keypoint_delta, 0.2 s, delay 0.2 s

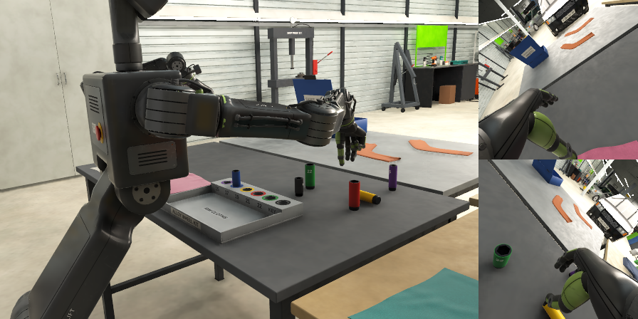R 323 321 1279, 0 100 0, 58 0 81, 52, tips 15 13 124, 23 80 125, 7 80 125, -10 40 66, -21 39 60. L -139 192 1594, 1 100 1, -74 1 -67, 96, tips 15 12 123, 21 -106 124, 4 -106 125, -13 -107 122, -28 -104 102. Base. Camera 439, -1 23 97, 100 5 0

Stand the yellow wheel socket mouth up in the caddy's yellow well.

R498497498510497488519499480t500500500i500500500r500500500l500500500 L500500500
